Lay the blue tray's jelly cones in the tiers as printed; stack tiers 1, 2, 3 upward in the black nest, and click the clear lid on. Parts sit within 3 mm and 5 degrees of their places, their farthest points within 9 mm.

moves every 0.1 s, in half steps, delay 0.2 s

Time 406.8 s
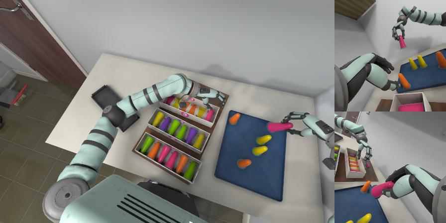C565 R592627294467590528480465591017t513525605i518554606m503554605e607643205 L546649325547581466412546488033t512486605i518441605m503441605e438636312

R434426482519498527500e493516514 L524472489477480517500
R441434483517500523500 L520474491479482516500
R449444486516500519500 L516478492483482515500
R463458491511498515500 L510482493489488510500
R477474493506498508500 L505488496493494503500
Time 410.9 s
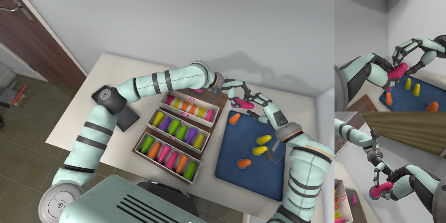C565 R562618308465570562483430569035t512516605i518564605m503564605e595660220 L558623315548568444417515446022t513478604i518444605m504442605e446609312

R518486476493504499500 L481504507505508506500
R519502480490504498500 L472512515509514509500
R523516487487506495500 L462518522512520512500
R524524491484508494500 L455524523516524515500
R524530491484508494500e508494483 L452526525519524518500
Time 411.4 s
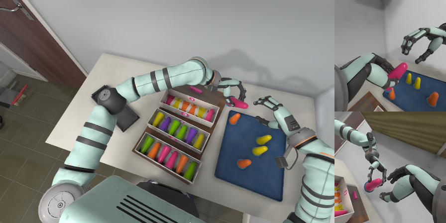C565 R568618303468575558484435575038t512514604i518565605m503565605e600655214 L553626318537574445411511455022t513478604i518444605m503442605e446611313

R525532493484510494500e504496485 L450524525519526518500
R525532493482510495500e506492484 L450524525517526518500
R525532493482510495500 L450524525518526520500
R523534494482510495500 L450526525518526520500
R523532494483508492500 L450526525517526518500
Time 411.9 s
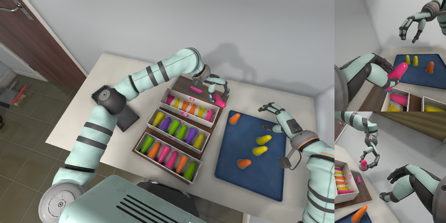C565 R576628301477585548488449585039t512514604i518565605m503565605e602653209 L539635326511587453402501479022t513478604i518444605m503442605e446611313

R525532493483508492500 L450528525519526518500
R523532494482510495500 L447528524519526518500
R523532494482510495500 L447526524518526520500
R525532493484508494500 L449526524518526520500
R526534494484510494500e502496499 L451526523519526518500
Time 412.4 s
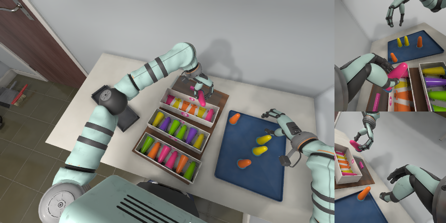C565 R584639299485593534493464593039t512514604i518565605m503565605e604649204 L525644334485594469401485503022t513478604i518444605m503442605e447611312

R524534495483510492500e503496503 L449528524519526518500
R523532494481508493500e503492503 L447528524518524520500
R523532494482508495500e503490501 L449528524518524520500
R525532493484510494500e503490501 L451526523517526518500
R525534493484510494500 L450528521517526518500
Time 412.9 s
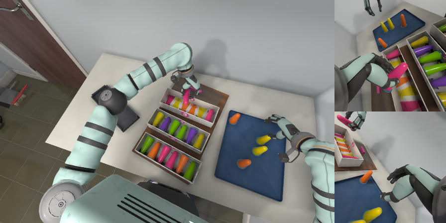C565 R592649297492598520500480598039t512514604i518565605m503565605e605647203 L511652342463593492409466522022t513478604i518444605m503442605e446611313

R524532495484510494500 L448528522519526518500
R524532495481510493500 L449528524519526518500
R522528494484508494500 L453526522517524517500
R517524494487506495500 L459520517513520514500
R512516497492504497500 L471514509509512509500e492502502
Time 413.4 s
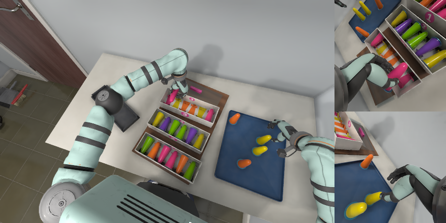C565 R599659296498600504508496600039t512514604i518565605m503565605e606645203 L497660350450585517423447536022t513478604i518444605m503442605e441614314

R507508497497504497500 L482508504505508506500
L490500502
hold
R497496499
L497498497502500499500
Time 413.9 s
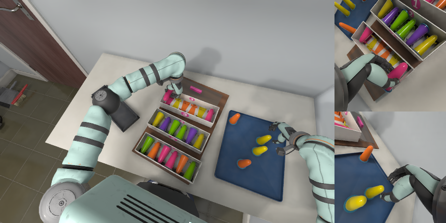C565 R601662295500600500511500599039t512514604i518565605m503565605e607644203 L493663352447581525429441539022t513478604i518444605m503442605e439614314

hold
hold
R497504499t500503500i500498500m501497500 L497500499
R497516499498500501500t500505500i500495500m501495500 L498508501502502499500
R497528499m500495500 L498524501
R497536499t500504500i500496500m500495500e487532501 L498536501502502499500
